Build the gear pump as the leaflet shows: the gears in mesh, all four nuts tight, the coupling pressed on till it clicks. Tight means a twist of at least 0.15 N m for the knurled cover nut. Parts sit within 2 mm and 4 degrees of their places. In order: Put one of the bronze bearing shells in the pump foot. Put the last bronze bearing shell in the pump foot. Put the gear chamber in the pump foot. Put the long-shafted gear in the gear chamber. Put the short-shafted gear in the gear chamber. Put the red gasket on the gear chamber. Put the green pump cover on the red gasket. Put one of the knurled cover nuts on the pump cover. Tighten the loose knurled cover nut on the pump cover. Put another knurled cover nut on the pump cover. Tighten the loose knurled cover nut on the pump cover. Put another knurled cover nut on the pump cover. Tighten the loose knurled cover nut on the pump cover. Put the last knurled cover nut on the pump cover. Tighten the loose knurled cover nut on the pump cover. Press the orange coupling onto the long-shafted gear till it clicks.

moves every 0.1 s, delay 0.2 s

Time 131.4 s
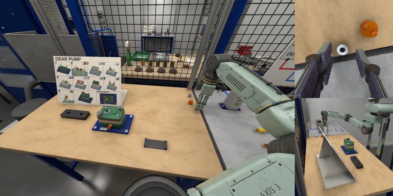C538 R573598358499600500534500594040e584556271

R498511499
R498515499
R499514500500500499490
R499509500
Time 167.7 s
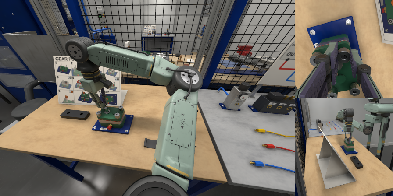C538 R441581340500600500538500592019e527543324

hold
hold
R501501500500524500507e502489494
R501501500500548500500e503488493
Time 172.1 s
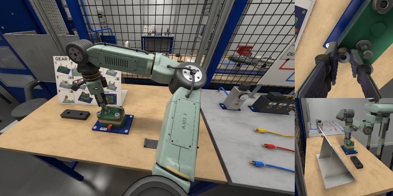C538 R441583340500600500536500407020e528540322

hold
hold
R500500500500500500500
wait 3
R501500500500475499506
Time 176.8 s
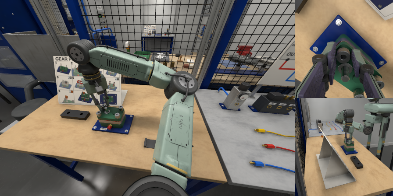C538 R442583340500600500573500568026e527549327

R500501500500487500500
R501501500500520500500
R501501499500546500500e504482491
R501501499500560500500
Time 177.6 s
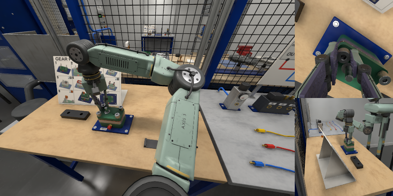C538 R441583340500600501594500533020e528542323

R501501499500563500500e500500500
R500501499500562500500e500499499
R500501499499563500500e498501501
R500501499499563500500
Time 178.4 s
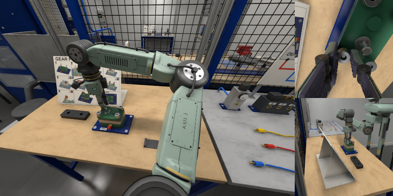C538 R441583340500600500520500402020e528538321

hold
R501500499500476500514
R501500499500451500506
R500501500499439500500e497527515
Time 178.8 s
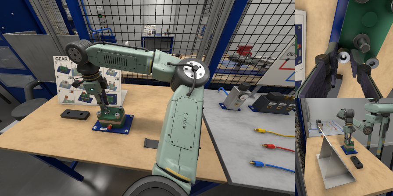C538 R441583340500600500515500401020e528536320

R500501501500439500500
R500500501500439500500e496522511
R500500500500438500500e497512506
R500500500500440500500e498504502
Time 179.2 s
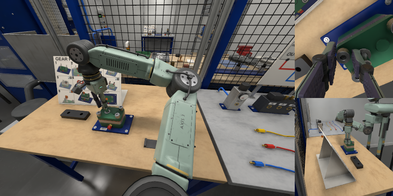C538 R442583340500600500585500447026e528546325

R500500500500440500500e500500500
R500500501500438500500e499502501
R500500501501439500500e500497499
R500501500501438500500e499502501
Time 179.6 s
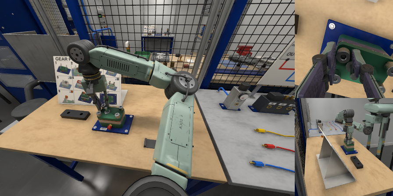C538 R442583340500600500596500529026e527549327

R500500500500441500491e500495498
R500500500500460500500
R501499500500486500500e501494497
R501500500500520500500
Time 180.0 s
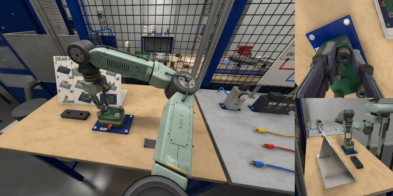C538 R441583340500600500543500590023e527549327

R501500500500546500500e504480490
R501500499500560499500
R501500499500563499500e502486493
R501500499500562500500e501493496
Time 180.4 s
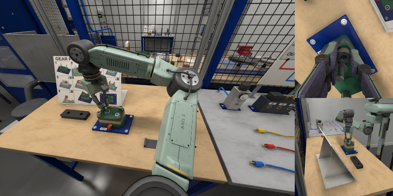C538 R441583340499600500571500570020e528545325

R501500499500564500500e501499499
R501500499499563500500e500500500
R501500499499562500500e500499500
R501500499500563500500e500500500
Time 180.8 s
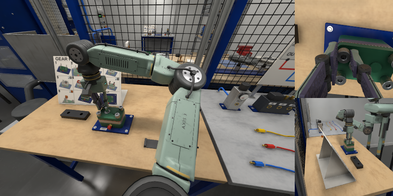C538 R441583340500600501599500490020e528540322

R501500499500563499500
R501500499499563500500e500489494
R501500499499560500500e500496498
R501500499500538500500
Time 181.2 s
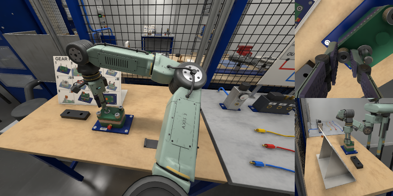C538 R441583340500600500555500417020e528540322

R501500499500512499514
R501500499500479499506
R501500499500454499500
R500501500500442500500
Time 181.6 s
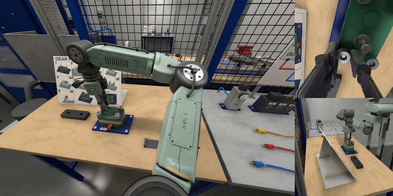C538 R441583340500600500519500402021e529538321

R500501500500440500500e495523512
R500500500500439499500e497512506
R501500501500439499500e498504502
R500500501500438500500e499502501
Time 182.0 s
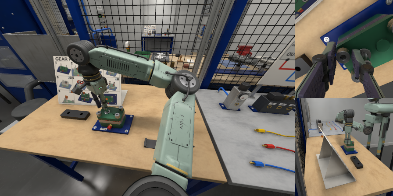C538 R441583340500600500584500445026e527548326

R500500501500438500500e500502501
R500500500500439500500e500500500
R500500500500438500500e500501500
R500500501500439500500e501496498
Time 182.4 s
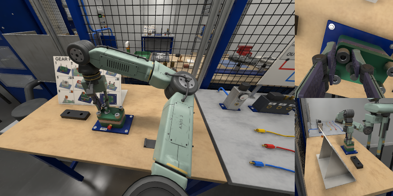C538 R442583340500600500595500530026e527549327

R500500501500443500491e500499500
R500500500500462500500
R500500499500487500500
R500500499500520500500
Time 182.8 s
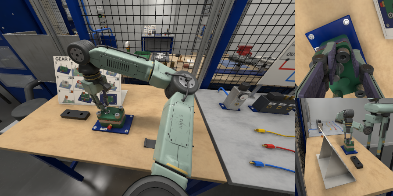C538 R442583340500600500543500590023e527549327

R501500499500546500500e504482491
R501500499500559500500
R501500499500563499500e504475487
R500500499500561499500e501487494
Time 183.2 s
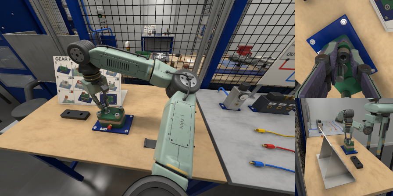C538 R442583340500600500572500570020e527547326

R500500499500561500500e501494497
R500500499500563500500e501499499
R500500499500563500500e500501500
R500500499500561500500e500499499
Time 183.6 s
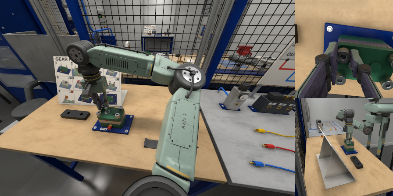C538 R441583340500600500599500489020e528541323

R500500499500561500500e500500500
R500500499499561500500
R500500499499558500500
R500500499500537500500
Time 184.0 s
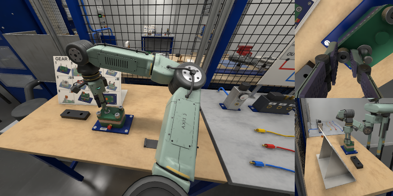C538 R441583340500600500554500416020e528540322

R501500499500516500500
hold
hold
R500500500500500500500
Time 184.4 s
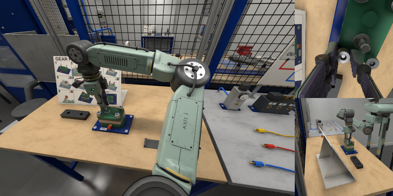C538 R441583340500600500513500401020e529536320

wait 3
R501500500500475499506
R501500500500451499500
R501500500500440500500e498524513
R500501500500439500500
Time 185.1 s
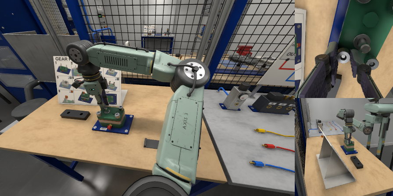C538 R441583340500600500525500403020e528538321

R500501500500439500500
R500501500500438500500e496517508
R500500501500439500500e499502501
R500499500501440499500e500495498
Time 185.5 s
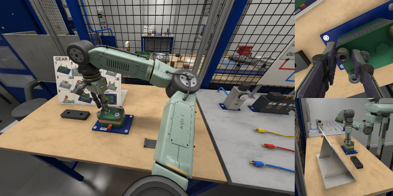C538 R441583340500600500590500456026e527548327

R500500500501439500500e499499500
R500501501500438500500e500500500
R500500501500438500500e499502501
R500500501500442500491e499502501
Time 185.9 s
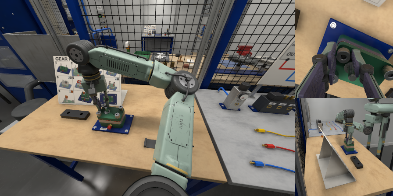C538 R441583340500600501592500539026e527549327

R500500500500462500500
R501500500500487500500
R501500499500520500500e502489495
R501500499500546499500
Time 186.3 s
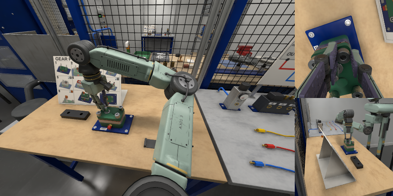C538 R441583340500600500539500592020e527550327

R501500499500559499500
R501500499500563500500e504477488
R501500499500563500500e502486493
R500500499500564500500e501493496
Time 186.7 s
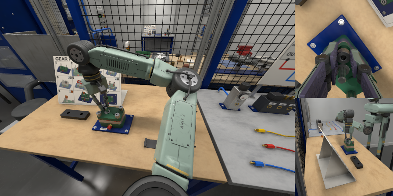C538 R442583340500600500578500562020e528544325

R500500499499564500500e500499499
R500500499500563500500e500500500
R500500499500561500500e500498499
R500500499500561500500e499501501
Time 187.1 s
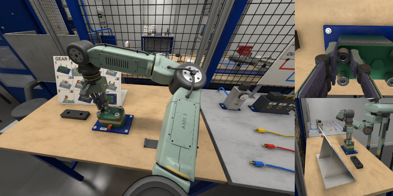C538 R442583340500600500597500477020e528540322

R500500499499563500500
R500500499499558500500
R500500499500538500500
R500500499500511500506
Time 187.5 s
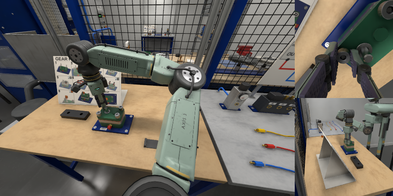C538 R441583340500600500546500411020e528540322

R500500500500478500500
R500500500500453500500
R500500500500441500500e497523513
R501500500500439499500
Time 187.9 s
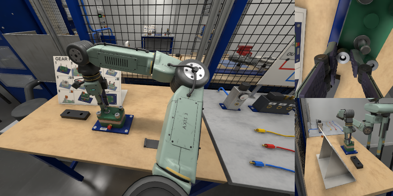C538 R441583340500600500526500403024e529538321

R501500500501438499500
R500501501500439500500e497513506
R500500501500439500500e499505502
R500499501500439500500e500498499
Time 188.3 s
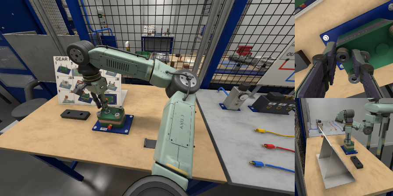C538 R442583340500600500590500456026e527548327

R500500500500439500500e499501501
R500501501500439500500e500499500
R500501500500439500500e499502501
R500500500501443500474e501494497
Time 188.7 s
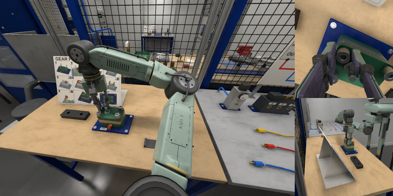C538 R442583340500600500592500540026e527549327

R500500500501462500500
R500499500500485500500e501494497
R500500500500514500500
R501500500500536500500
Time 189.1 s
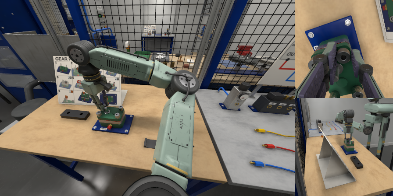C538 R442583340500600500540500592022e527548326

R501500500500547500500e504482491
R501500499500549500500
R501500499500550500500e502490495
R501500499500550500500
